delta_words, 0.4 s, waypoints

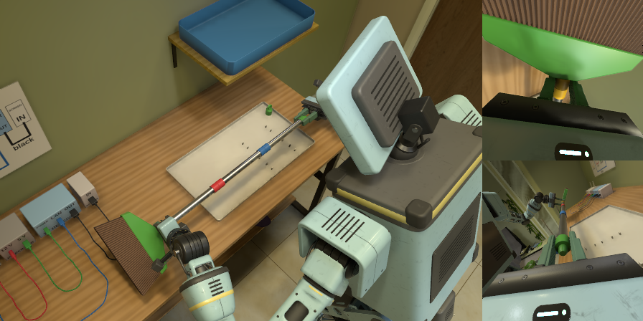R 286 1125 996, -70 -2 -71, -67 33 66, 26. L -166 1118 543, -50 68 54, -47 -74 48, 26. Base. Camera 1285, 5 81 58, 100 -6 0

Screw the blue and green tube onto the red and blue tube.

R right 0 tipnear 7 tipright 7 open 19 L right 1 up 1 tipaway 0 close 26 B500500500
